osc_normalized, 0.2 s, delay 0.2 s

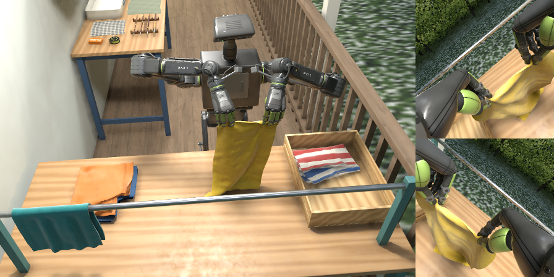R 449 -41 1178, 6 14 -99, 97 21 9, 0, tips 16 39 125, 22 51 126, 9 52 126, -13 47 122, -28 49 109. L 450 102 1175, 5 -15 -99, -97 22 -8, 0, tips 14 -38 125, 23 -51 126, 3 -50 126, -13 -47 121, -28 -49 110. Base. Camera 1600 -174 2119, -75 3 -66, 6 100 -3

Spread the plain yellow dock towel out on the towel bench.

[-0.090, 0.002, 0.126, -0.004, 0.039, -0.003, 1.00, 0.000, 0.000, 0.000, 0.000, 0.000, 0.000, 0.000, 0.000, 0.000, 0.000, 0.000, 0.000, 0.000, 0.000, 0.000, -0.088, -0.002, 0.122, 0.001, 0.037, -0.007, 1.00, 0.000, 0.000, 0.000, 0.000, 0.000, 0.000, 0.000, 0.000, 0.000, 0.000, 0.000, 0.000, 0.000, 0.000, 0.000, 0.000, 0.000, 0.000]
